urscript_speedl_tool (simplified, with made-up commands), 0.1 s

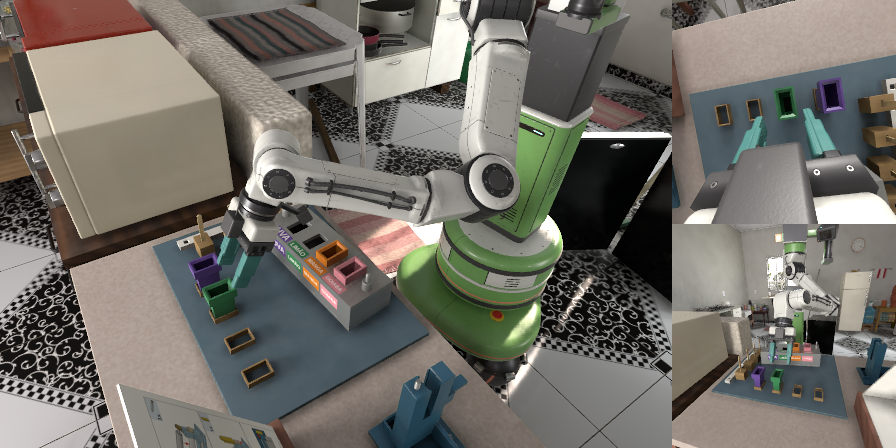R -164 603 559, -37 90 -24, -54 0 84, 54. Base. Camera 724, 2 66 75, 100 -3 0

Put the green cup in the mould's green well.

speedl(in_tool([0.026, 0.015, 0.017, 0.00, -0.04, 0.02]), a=5)
rq_move(109)
set_base([0.000, 0.000, 0.00])
